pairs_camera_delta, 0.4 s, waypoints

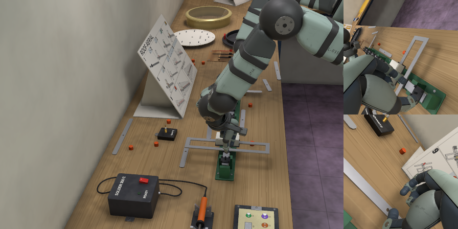R 140 -10 1602, 4 86 51, -99 -3 13, 16, tips 14 19 91, 14 59 92, 6 36 62, -8 34 56. L 165 91 1242, 4 86 51, -47 46 -75, 14, tips 12 -21 104, 13 -58 105, 5 -36 62, -9 -34 55. Base. Camera 1638, -5 -86 -51

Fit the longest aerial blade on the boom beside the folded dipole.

R: position x=+3 y=+26 z=+16 rotation rx=+0.0 ry=+0.5 rz=+0.2 grip=-1 thumb thumb_x=+0 thumb_y=+0 thumb_z=+0 index index_x=-1 index_y=+1 index_z=+1 middle middle_x=+0 middle_y=+0 middle_z=+0 ring ring_x=+0 ring_y=+0 ring_z=+1 | L: position x=+0 y=+0 z=+0 grip=-1 thumb thumb_x=+0 thumb_y=+0 thumb_z=+0 index index_x=+0 index_y=+0 index_z=+0 middle middle_x=+0 middle_y=+0 middle_z=+0 ring ring_x=+0 ring_y=+0 ring_z=+0 | base forward=+0 left=+0 turn_left=+0.0
